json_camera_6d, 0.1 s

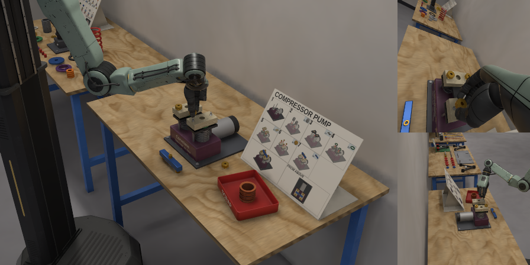R -21 -83 1785, 1 85 53, 8 -53 84, 18, tips 19 37 148, 31 74 150, 8 73 150, -13 51 67. Base. Camera 1103, -1 -84 -54
{"arm": {"position": [-0.021, -0.083, 1.785], "rotation": [-0.997, -0.038, 0.072, 0.081, -0.529, 0.845], "gripper": 0.018, "thumb": [0.019, 0.037, 0.148], "index": [0.031, 0.074, 0.150], "middle": [0.008, 0.073, 0.150], "ring": [-0.013, 0.051, 0.067]}, "base": [0.000, 0.000, 0.000]}

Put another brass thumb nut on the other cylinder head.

{"arm": {"position": [-0.021, -0.076, 1.787], "rotation": [-0.998, -0.030, 0.062, 0.068, -0.535, 0.842], "gripper": 0.003, "thumb": [0.021, 0.054, 0.143], "index": [0.030, 0.065, 0.147], "middle": [0.008, 0.065, 0.146], "ring": [-0.013, 0.051, 0.067]}, "base": [0.000, 0.000, 0.000]}
